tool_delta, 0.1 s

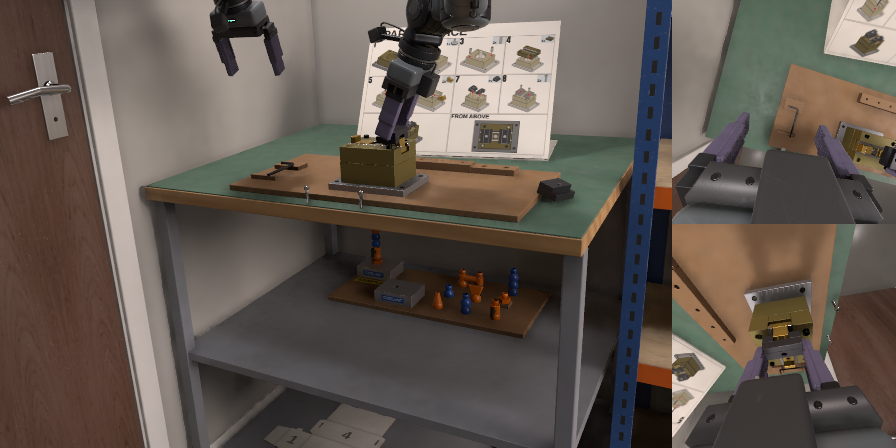R 84 220 1159, -32 92 24, -51 4 -86, 50. L -165 119 1325, 16 93 34, 91 0 -41, 94. Base. Camera 341, -2 32 95, 100 6 0

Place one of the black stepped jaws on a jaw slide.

R500500500497500501490 L500500500 B500500500
